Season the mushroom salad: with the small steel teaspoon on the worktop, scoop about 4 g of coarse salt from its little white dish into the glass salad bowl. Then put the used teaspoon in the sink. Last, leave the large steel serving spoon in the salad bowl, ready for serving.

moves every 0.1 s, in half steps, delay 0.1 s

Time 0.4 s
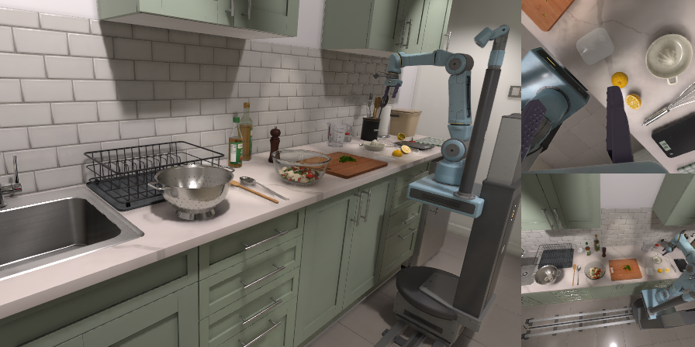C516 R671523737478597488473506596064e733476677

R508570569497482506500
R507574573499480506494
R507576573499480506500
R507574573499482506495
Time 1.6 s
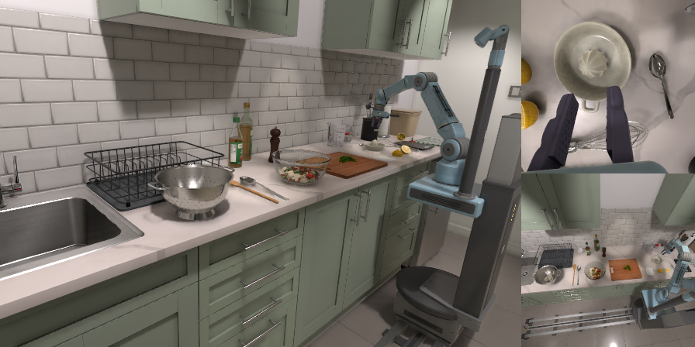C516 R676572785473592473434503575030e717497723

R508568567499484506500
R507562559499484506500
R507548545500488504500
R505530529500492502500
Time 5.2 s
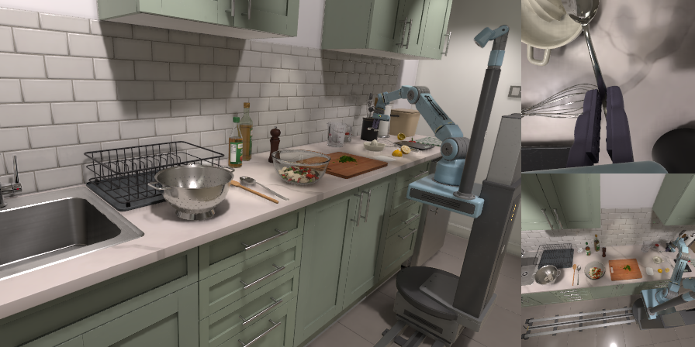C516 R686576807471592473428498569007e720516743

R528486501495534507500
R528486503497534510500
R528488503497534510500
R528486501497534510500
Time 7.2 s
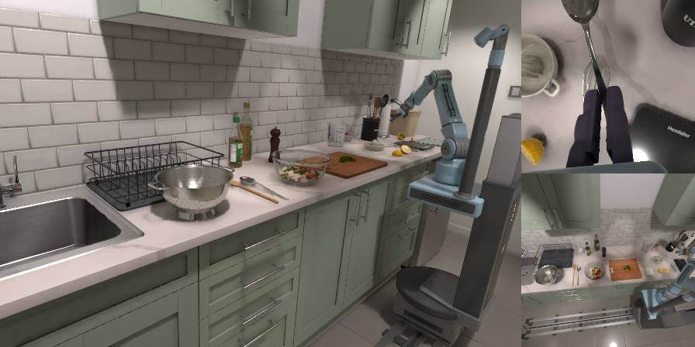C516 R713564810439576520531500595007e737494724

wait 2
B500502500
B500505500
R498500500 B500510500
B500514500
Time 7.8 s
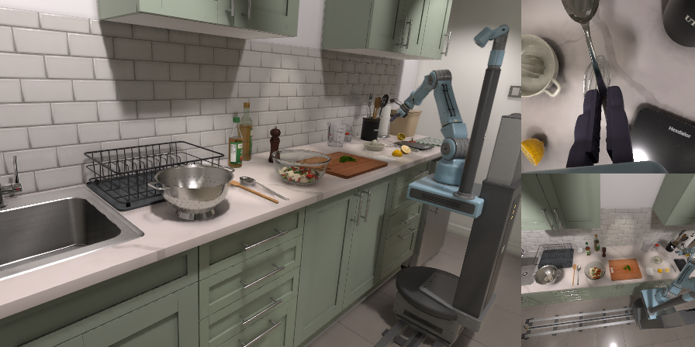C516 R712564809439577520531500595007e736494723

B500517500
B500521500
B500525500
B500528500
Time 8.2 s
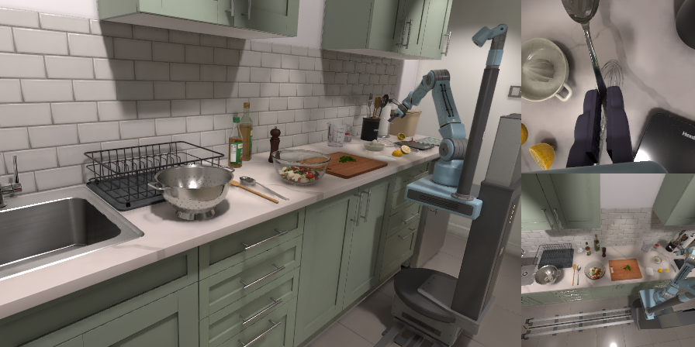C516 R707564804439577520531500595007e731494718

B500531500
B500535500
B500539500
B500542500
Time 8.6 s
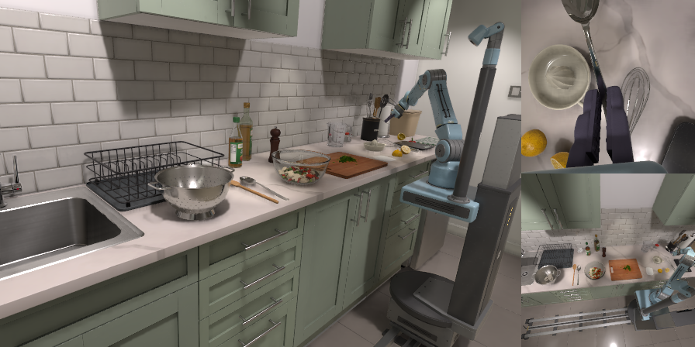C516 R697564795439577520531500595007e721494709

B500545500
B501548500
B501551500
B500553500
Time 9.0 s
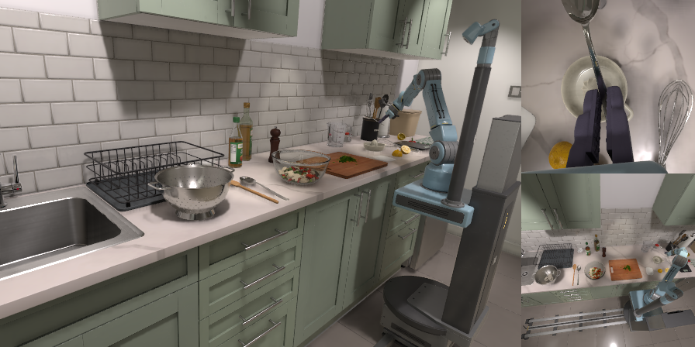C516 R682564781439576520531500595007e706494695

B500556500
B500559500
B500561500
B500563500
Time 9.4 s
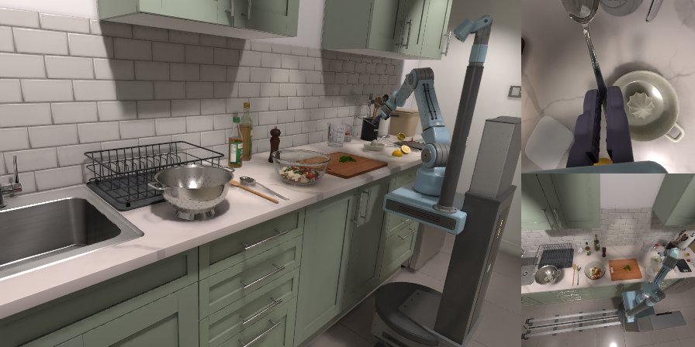C516 R665564764439577520531500595007e689494678

B500565500
B500567499
B500567500
B500569500
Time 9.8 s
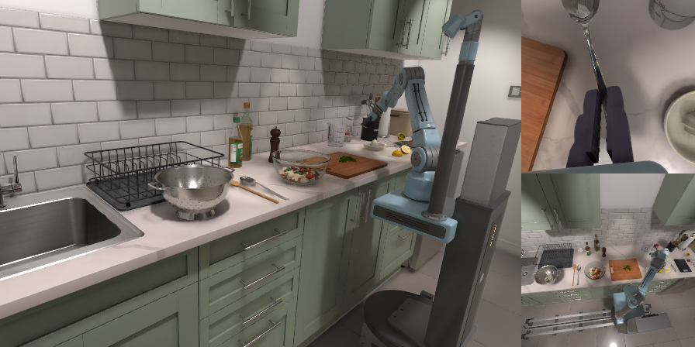C516 R644563744439577520531500595007e668494658

B500571500
B500571500
B501572500
B501573500
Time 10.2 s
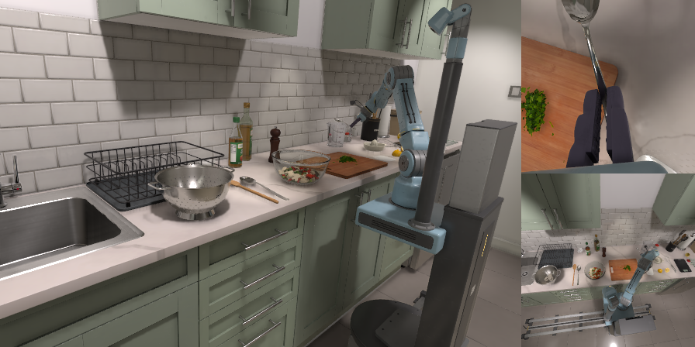C516 R622564723439577520531500595007e646494637

B499573500
B500574500
B501573500
B500573499
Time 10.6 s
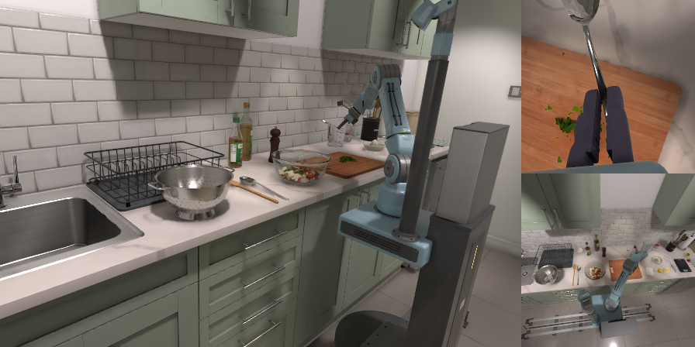C516 R599563700439576520531500595007e622494615

B500571499
B500571500
B500570500
B500570500
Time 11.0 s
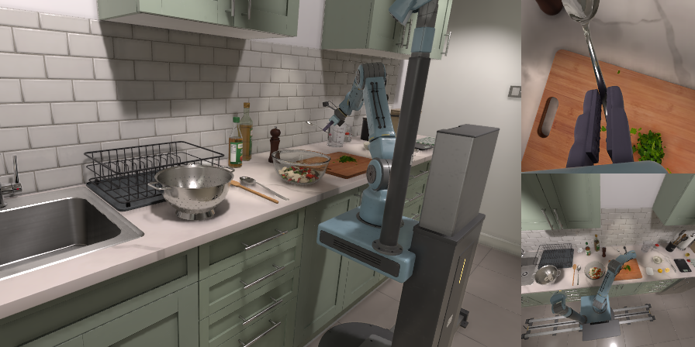C516 R576564679439577520531500595007e599494593

B500568500
B500567500
B500565500
B500563500
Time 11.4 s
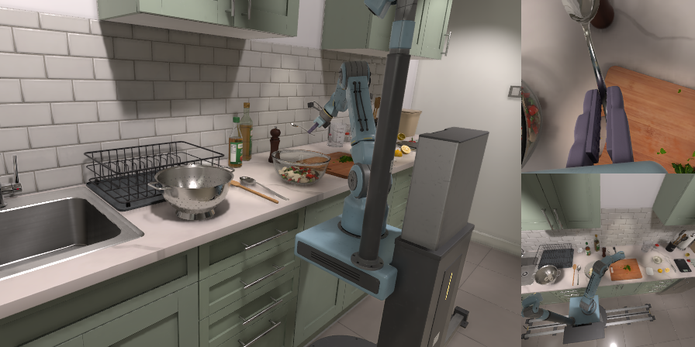C516 R554564658439577520531500595007e578494572

B500560500
B500559500
B500556500
B500553500
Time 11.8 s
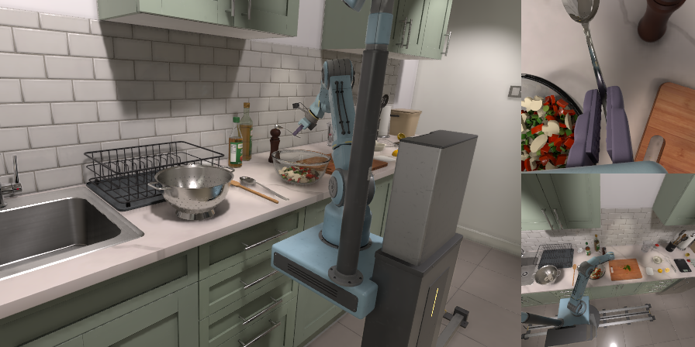C516 R534564639439577520531500595007e558494553

B500551500
B500548500
B500545500
B500542500
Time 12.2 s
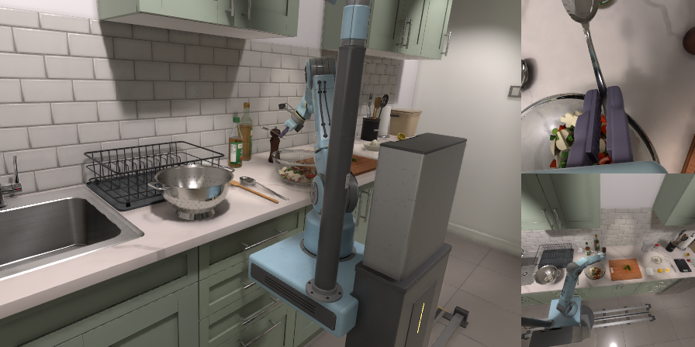C516 R518564623439577520531500595007e541494538

B500539500
B500535500
B500532500
B500528500
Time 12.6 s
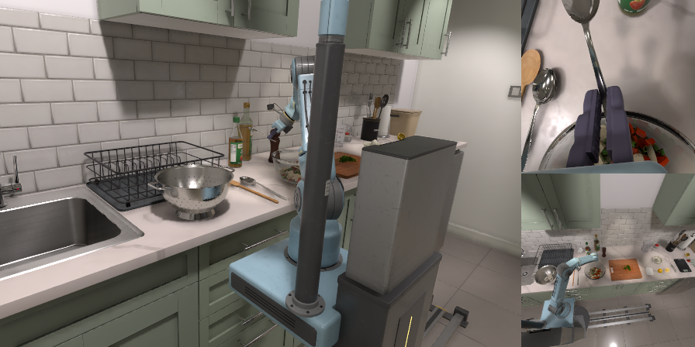C516 R505564612439577520531500595007e529494526

B500525500
B500521500
B500517500
B500514500
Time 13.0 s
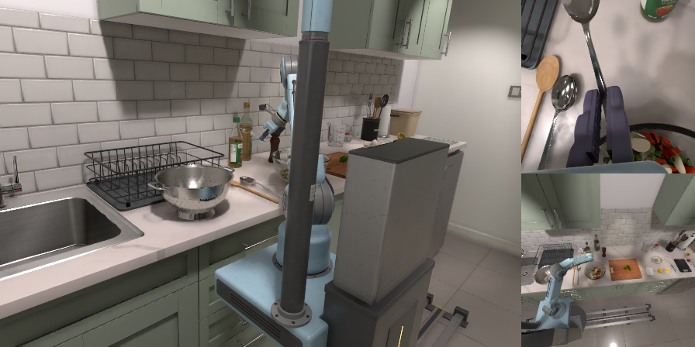C516 R497564604439577520531500595007e521494518

B500510500
B500506500
hold
hold
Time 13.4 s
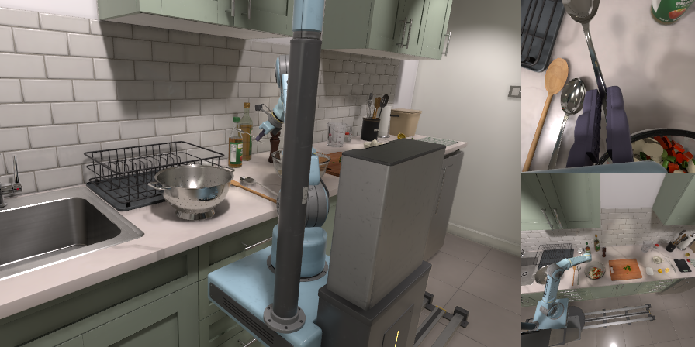C516 R494564601439577520531500595007e517494515

R496500501
R478502511
R457506525500500502500
R433510538
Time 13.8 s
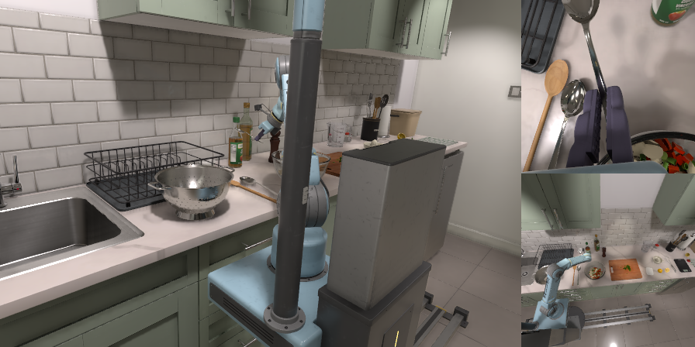C516 R492564602439577520531500595007e517494515

R422510545502502502500
R414512548501502504500
R411512550
R411512550501500504500
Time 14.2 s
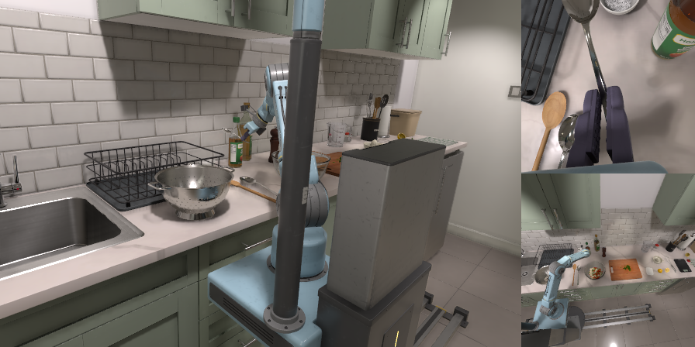C516 R476566611438575521532501595007e509501523

R412510548503502504500
R420510545
R431508538502500502500
R452506528502500502500
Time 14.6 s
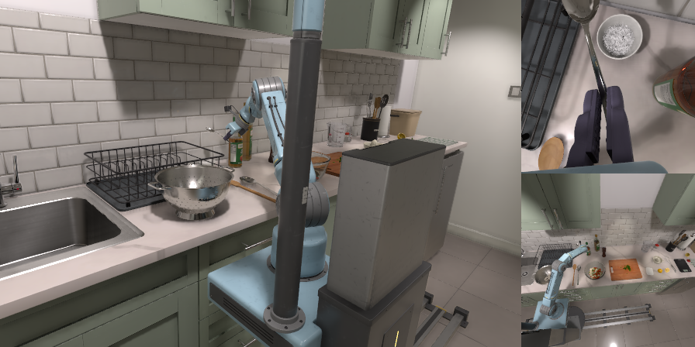C516 R457569621436574522533501594007e500513531

R472504517
R487500506
hold
hold
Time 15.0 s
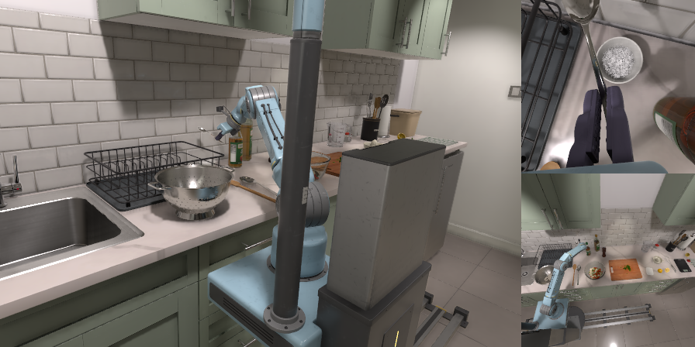C516 R449570625436573522533500595007e496519534

hold
R501502504505498491500
R503504506509496479500
R503506506512496471500
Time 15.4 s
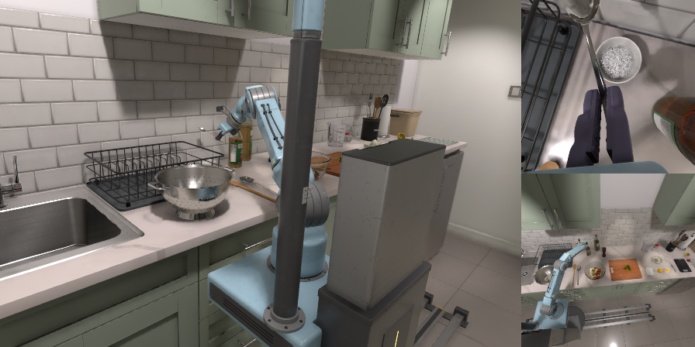C516 R449570626437575523532498595007e496519534

R505508507514494467500
R507506507516494466500
R507506509514494465500
R507506507514494465500
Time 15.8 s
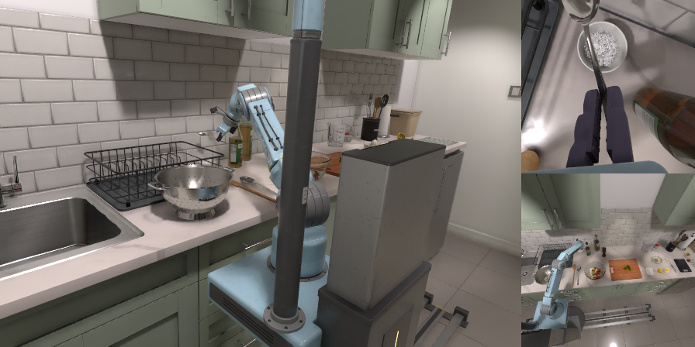C516 R451571627455585529525481595007e490520533

R505506509514494465500
R507504507516494466500
R507504509516494466500
R507504507514494465500
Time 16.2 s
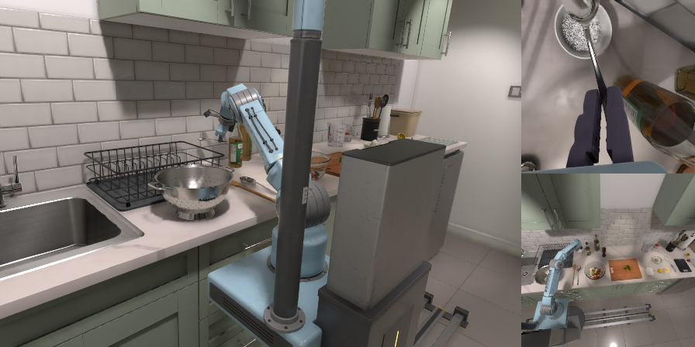C516 R452572629476590537514465593007e482522530

R505504509514496465500
R505502509516494466500
R505502509516494466500
R507502509514494465500
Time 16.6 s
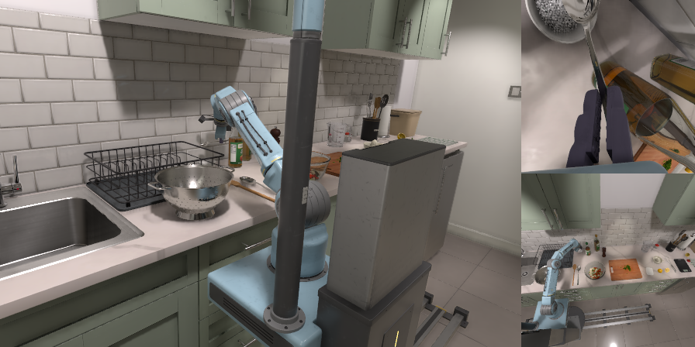C516 R453573631498588547498453588007e475524528

R505502509514494465500
R505500507516494466500
R505502507516496468500
R505504507514496469500
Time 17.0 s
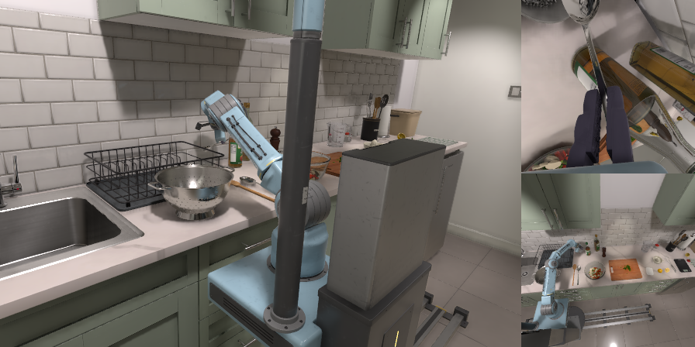C516 R455574633518580557481446582007e467528525

R505512507512496471500
R503524504508496483500
R502536502503498492500
R502538500
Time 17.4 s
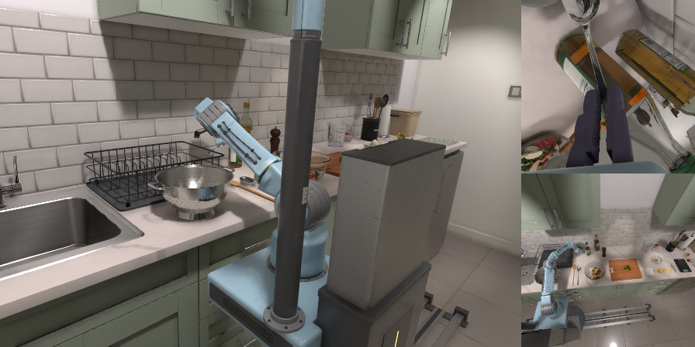C516 R456576634530570565467444576007e461533522

R498534500
R498524500
R500518500
R500512500
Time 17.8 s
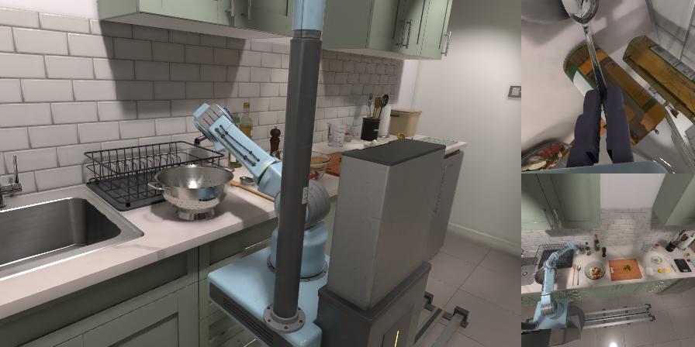C516 R456583634531570565467444576007e459536522

R500508500
R500504500
hold
hold
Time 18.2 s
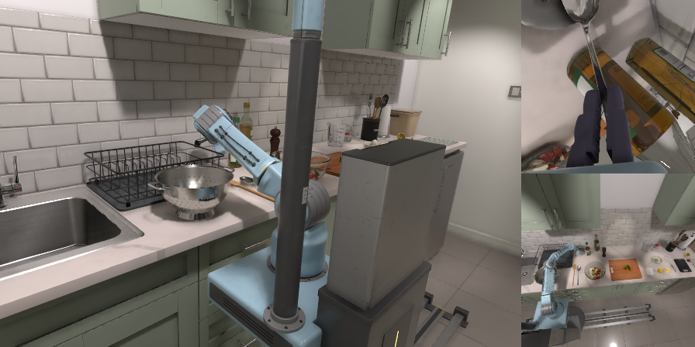C516 R456585634531570565467444576007e459537522

hold
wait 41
R500500500500498500500
R500502500500496500500
R498502498500488504500
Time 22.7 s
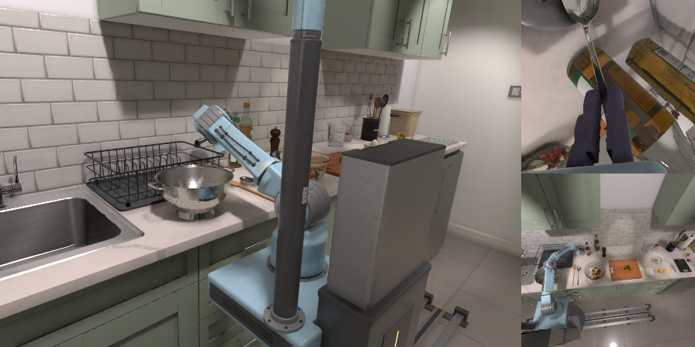C516 R456585634531570565466444576007e459537522

R499504496499480506500
R499502496499478508500
R495506495497478508500
R495506495495480509500
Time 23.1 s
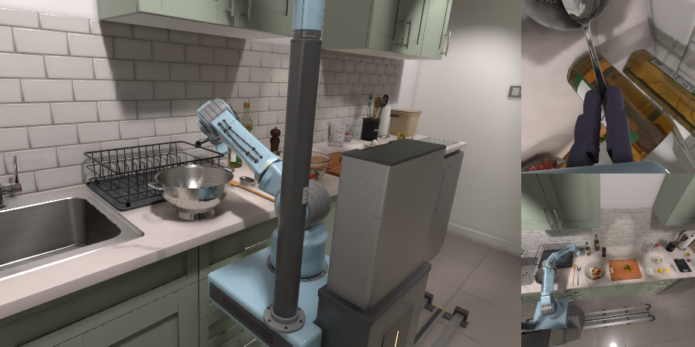C516 R456586633520571568459443571007e462530521

R495506493493482511500
R497508492488492513500
R499510492484502512500
R501512490482512514500
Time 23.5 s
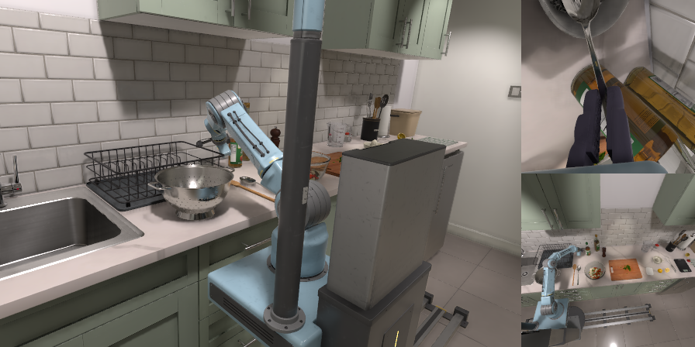C516 R455588632506576565456443570007e469524523

R504512486480520514500
R502512484478524515500
R502512484480526516500
R502512486480526516500
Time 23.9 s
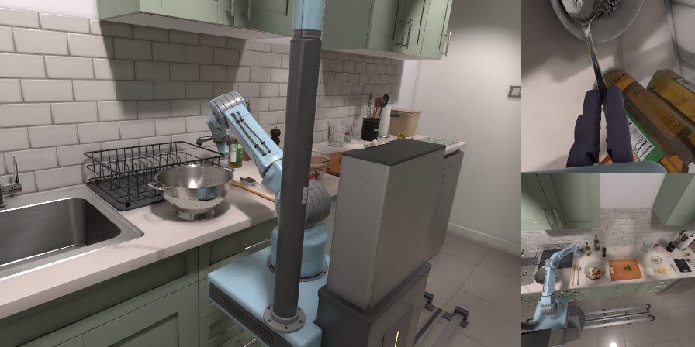C516 R455590629505585552472451582007e471525526

R500512486480526516500
R500514486480526516500
R498512486480526518500
R496510485478526517500
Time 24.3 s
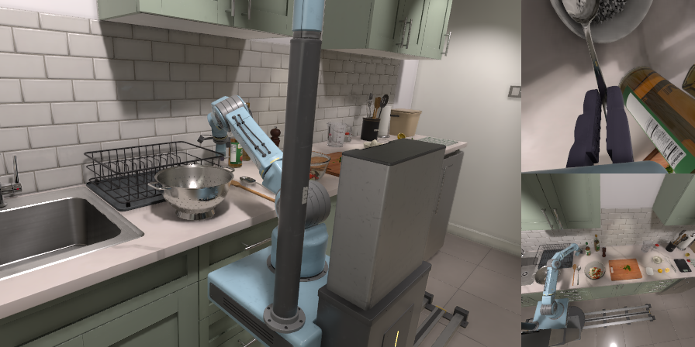C516 R455593626504592538495462592007e472529529

R497512488478524517500
R497514490477522519500
R497512490477520521500
R497512490479520522500
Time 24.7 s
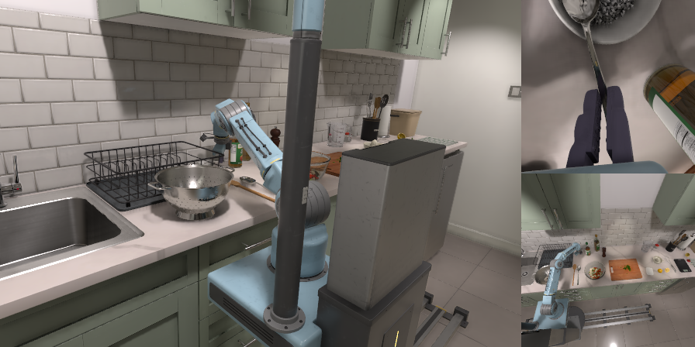C516 R454595623496597522517479596007e476533533

R497510490481518522500
R499508492485512524500
R500508496491508527500
R502506500497504528500
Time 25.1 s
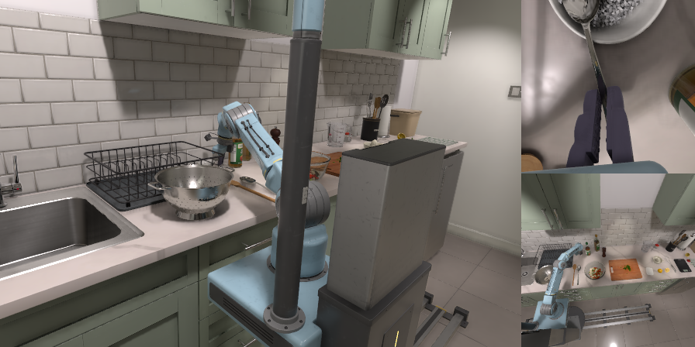C516 R454598621482598509531497595007e481535537

R502502502501500526500
R504498502501500522500
R503492504504500521500
R501492504504500517500
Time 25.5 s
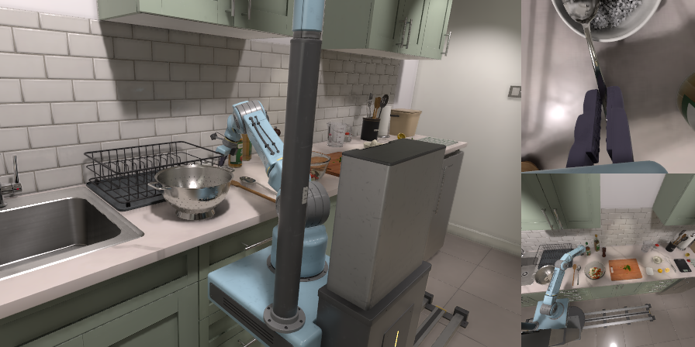C516 R454598621463593508533504594007e487531539

R502494502503500510500
hold
R500498500500500502500
hold
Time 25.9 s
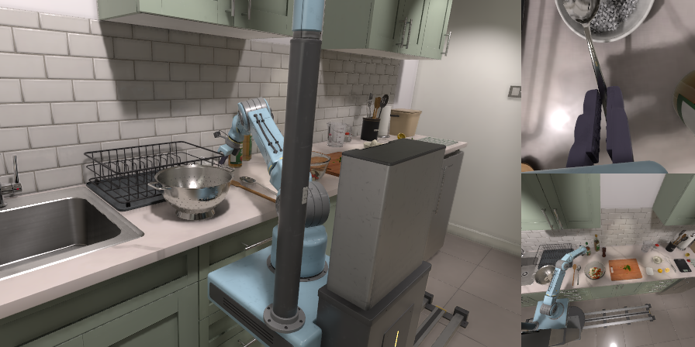C516 R455597622456589511533505594007e491529539

hold
hold
R515486494
R534470488502502500500
